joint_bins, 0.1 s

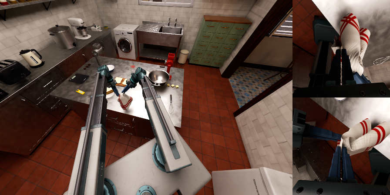R joints 14 68 71 43 -89 -171, 619 -146 260, 19 65 -73, -33 -66 -67, 2. L joints -19 167 167 16 -110 -141, 651 -97 219, -41 -13 -90, 31 -95 0, 2. Torso joints 846. Camera 28 -39 891, 54 -31 -78, -49 -87 0

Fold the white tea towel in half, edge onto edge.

129 128 128 133 127 127 14 129 126 126 127 130 131 1 128
